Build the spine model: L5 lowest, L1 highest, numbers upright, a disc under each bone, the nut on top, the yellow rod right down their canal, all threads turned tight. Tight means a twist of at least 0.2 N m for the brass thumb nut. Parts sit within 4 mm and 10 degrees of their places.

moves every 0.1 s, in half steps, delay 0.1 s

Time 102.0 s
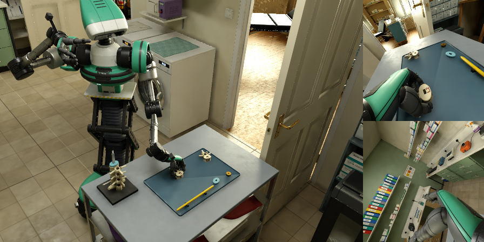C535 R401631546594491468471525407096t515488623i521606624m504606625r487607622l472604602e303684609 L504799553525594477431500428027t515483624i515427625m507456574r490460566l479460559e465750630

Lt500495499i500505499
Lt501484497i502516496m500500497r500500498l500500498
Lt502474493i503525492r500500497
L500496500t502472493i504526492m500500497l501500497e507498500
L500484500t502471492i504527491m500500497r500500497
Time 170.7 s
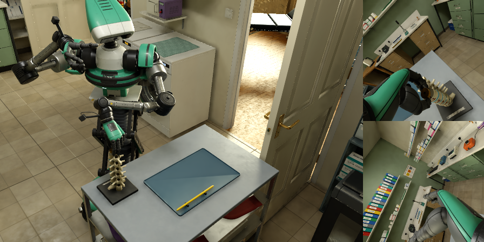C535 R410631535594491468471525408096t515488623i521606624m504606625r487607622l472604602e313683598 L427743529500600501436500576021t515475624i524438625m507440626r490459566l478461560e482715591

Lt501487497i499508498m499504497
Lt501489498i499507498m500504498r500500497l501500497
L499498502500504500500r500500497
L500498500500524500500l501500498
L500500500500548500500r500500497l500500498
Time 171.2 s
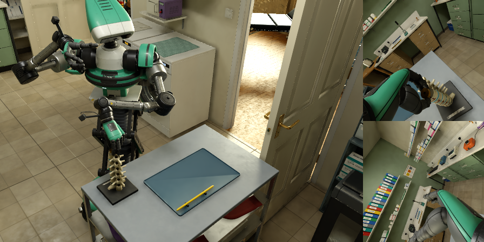C535 R410631535594491468471525408096t515488623i521606624m504606625r487607622l472604602e313683598 L426743529500600501446500584020t515474625i524439626m506440625r490460561l479461556e483715592

L500500500499574502500
L498500499499596502500r500499497l500500498e578488532
L498500499499606502500t501488497i499507498m500504498r500499497l500499498
L497500500500606503500t501487497i499508498m500505498l500499498
L497500500500606503500t501485496i499509497r500499498l500499498
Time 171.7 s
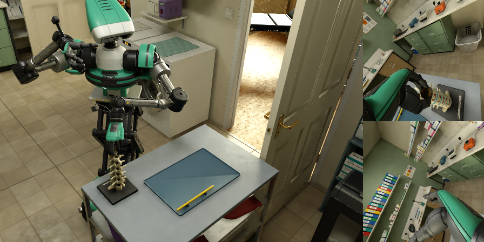C535 R411631535594491468471525408096t515488623i521606624m504606625r487607622l472604602e313683598 L426743529501600501533499594019t516473624i524438626m506440625r490459557l478459553e501713600

L497500500500608503500t501486496m499506497
L496500502500608503500r500499499l500499499
L496498502500606503500r499499499l500499499
L498498503500606503500
L498498503500608503500
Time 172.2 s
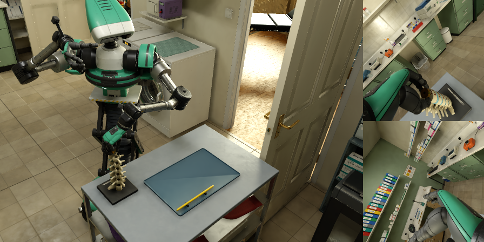C535 R410631535594491468471525408096t515488623i521606624m504606625r487607622l472604602e313683598 L425743529501600501595499532018t515473624i525439626m505440625r490458556l478458551e499712598

L498498503500608503500
L498498503499606502500
L499500504499606502500
L499498504499600502500
L499498504500564500500
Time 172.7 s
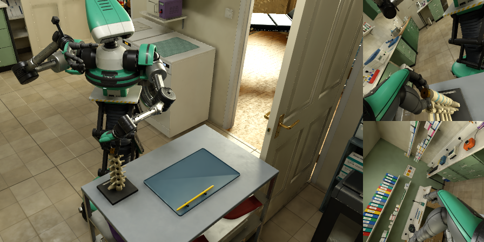C535 R410631535594491468471525408096t515488623i521606624m504606625r487607622l472604602e313683598 L425743530499600500575501434019t515474624i525440625m505440624r490458556l478458551e476705586

hold
hold
L500498503i498507498m501504499r500499500
Lt501489497i498505498m500503499
L499498502500488497500t501496499i500502499m500501499r500499500
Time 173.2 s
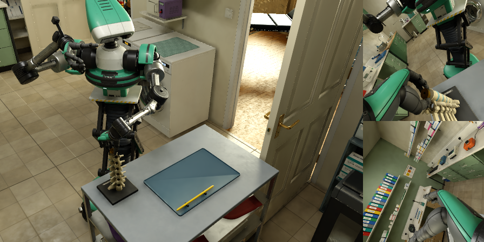C535 R410631535594491468471525408096t515488623i521606624m504606625r487607622l472604602e313683598 L425743530499600501572501431019t515474624i524440625m506440625r490457556l478458551e472703585

L500498500500472497500t500501500i501500500m499500500r500501500e535508510
L500498500498448499500i501499500m500499500r500501500
L503500500498426499500t501501500i500498500m500498500
L504500498500412500500t501501500i500497500m500497500
L504500498500404500500t501504500i500492500m500492500r500500501l500501501
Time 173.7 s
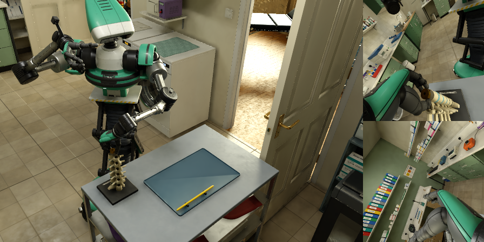C535 R410631535594491468471525408096t515488623i521606624m504606625r487607622l472604602e313683598 L425743530500600500597500477024t515477624i525438625m505438625r490458556l478458551e488709591

L501500498500400500500t500503500i499492500m500492500r500501502e578514545
L501498498500400500500t500501500r500502506l501502505
L501500498498402499500t500498500m501497500r500501504l501501503
L503500500498402499500l501501503
L502500501498402499500r500500502l501501504
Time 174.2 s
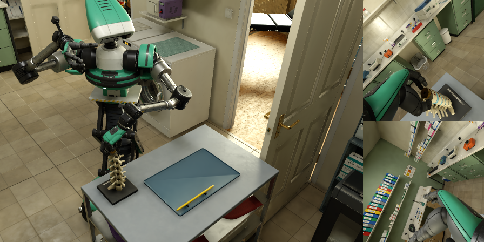C535 R410631535594491468471525407096t515488623i521606624m504606625r487607622l472604602e313684598 L426743529501600501570499571033t516478624i524430625m506430625r490459561l478461555e504711601

L500500500498402499500
L501500498498402499500r500500502l500500504
L501498498498400499500r500500502l500500502
L502498501498400499500r500500502
L502500501500402497500r500500502
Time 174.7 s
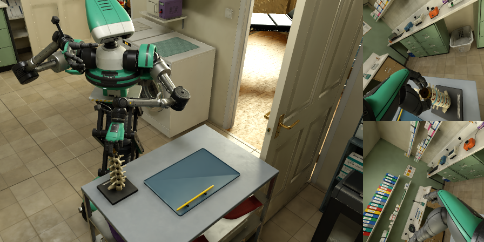C535 R410631535594491468471525408096t515488623i521606624m504606625r487607622l472604602e313683598 L426743529499600500485500599033t516477624i524430625m506430625r490460564l479461560e497713598

L502500501501402496500r500500502e421504462
L499500502501408496500
L499498502500442497500
hold
L503500500501496498500
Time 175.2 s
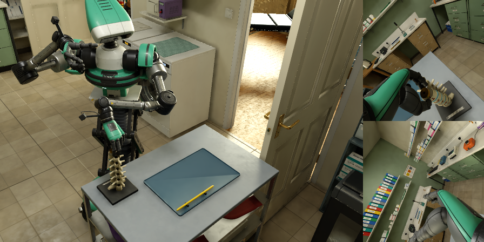C535 R410631535594491468471525408096t515488623i521606624m504606625r487607622l472604602e313683598 L426743529499600500437500578033t516477624i524430625m506430625r490460566l479461560e483714591

L502500501
hold
hold
hold
Lt499495500i500505500m500504501
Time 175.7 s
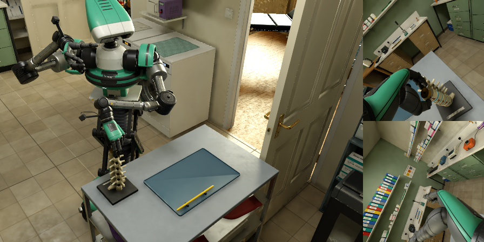C535 R410631535594491468471525408096t515488623i521606624m504606625r487607622l472604602e313683598 L426743530500600500437500577033t516477624i524430625m506430625r490460566l479461560e482714591

hold
Lt500495500i500505500m500505500
Lt500501500i500505500m500506500
Lt500501500i500505500m500506500
Li500505500m500505500
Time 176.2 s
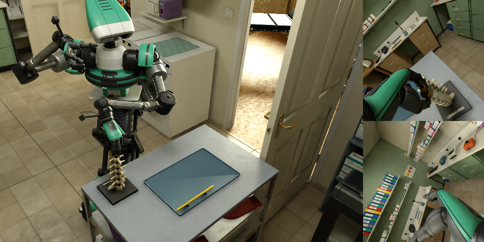C535 R410631535594491468471525408096t515488623i521606624m504606625r487607622l472604602e313683598 L426743530500600500437500577023t515475625i524437626m506437626r490460566l479461560e482714591

Lt500498499i499501499m500501499
Lt501492498i499503498m500503498r500500499l500499499
Lt501486497i499505498m500505498r500500497l501500497
Lt501484496i499507498m499506497
L500498500500512500500r500500497l501499497
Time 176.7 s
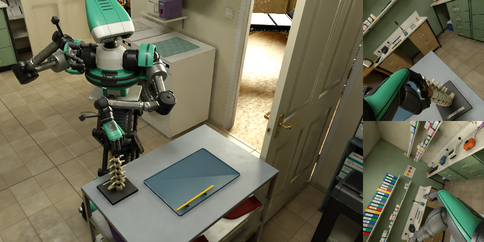C535 R410631535594491468471525408096t515488623i521606624m504606625r487607622l472604602e313683598 L426743530500600500437500577020t515473624i524437625m506439625r490460564l479461557e482714591

L501498498500536500500t501486497i499508498m499507497r500500497l501500497
L500498497500562500500l501500498
L500498497499586502500m500506498r500500497l500500498e571488528
L498498499500600503500
L498498499500606503500t501485496r500499497l500500498
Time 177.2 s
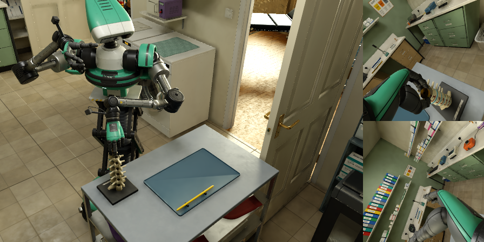C535 R410631536594491468471525407096t515488623i521606624m504606625r487607622l472604602e313684598 L426743529501600501495499600019t515473624i524438625m506439625r490460560l479460554e497712597

L497498500499606502500
L497498500499606502500r500499498l500499498
L497498500500606503500
L499498502499606504500
L499498502499606504500t501486496i498507498r499499499l500499499
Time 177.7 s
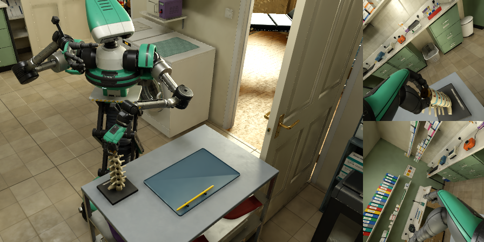C535 R410631535594491468471525408096t515488623i521606624m504606625r487607622l472604602e313683598 L426743529501600500581499558019t515473624i524438625m506439625r490459557l479460552e503711601

L499498502500604503500
L496498502502606501500
L498498503502606501500
L498500503500606503500
L498500503499606502500
